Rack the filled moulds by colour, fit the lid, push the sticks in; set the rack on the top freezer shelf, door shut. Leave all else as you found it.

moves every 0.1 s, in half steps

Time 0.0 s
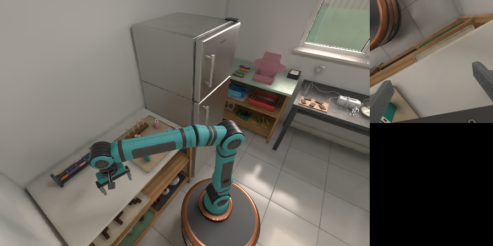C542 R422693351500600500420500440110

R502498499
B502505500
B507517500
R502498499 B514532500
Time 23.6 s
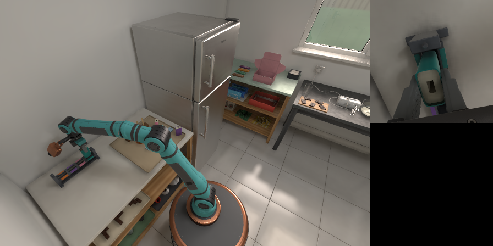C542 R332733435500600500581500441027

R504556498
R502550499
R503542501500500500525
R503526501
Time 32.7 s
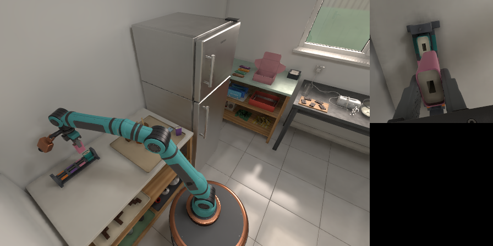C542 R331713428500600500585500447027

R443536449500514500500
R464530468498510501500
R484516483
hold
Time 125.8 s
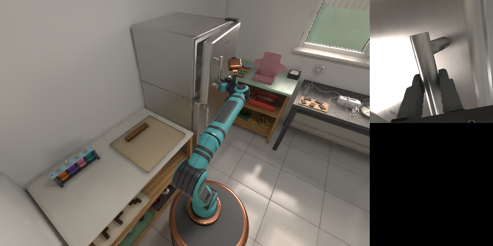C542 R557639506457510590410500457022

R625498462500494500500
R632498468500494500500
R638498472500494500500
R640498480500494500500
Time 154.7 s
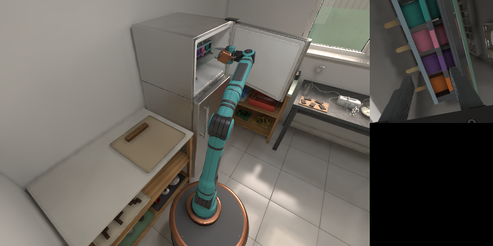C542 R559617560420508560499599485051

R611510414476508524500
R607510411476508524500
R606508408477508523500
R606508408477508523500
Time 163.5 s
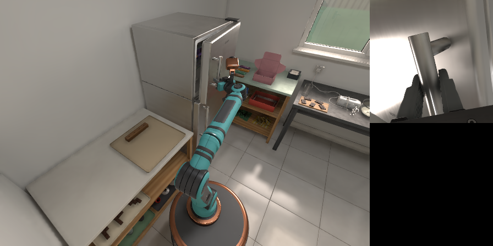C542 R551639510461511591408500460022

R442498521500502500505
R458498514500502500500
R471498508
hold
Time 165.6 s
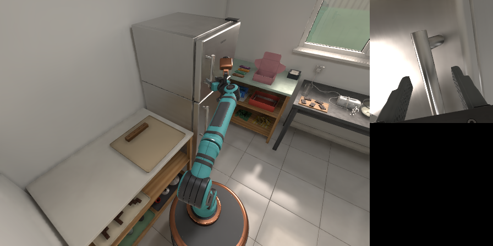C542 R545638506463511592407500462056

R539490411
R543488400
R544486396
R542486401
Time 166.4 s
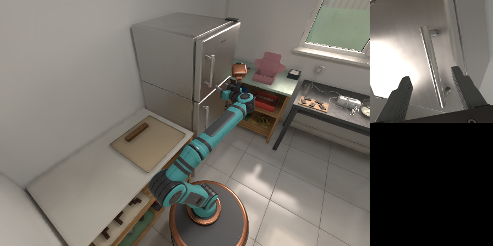C542 R555635480462511592408500462056

hold
hold
R504498498
hold
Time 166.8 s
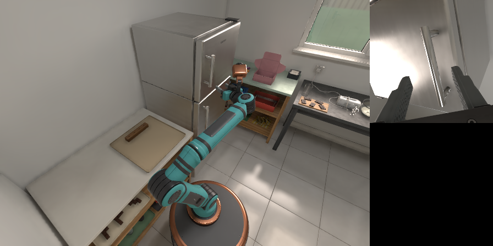C542 R556635480462511592408500462056

hold
hold
hold
hold
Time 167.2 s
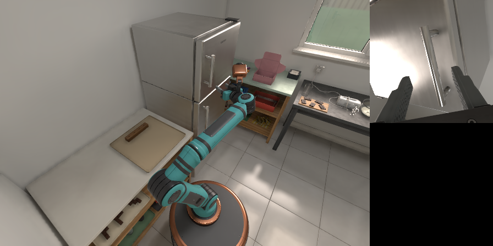C542 R556635479462511592408500462056

done
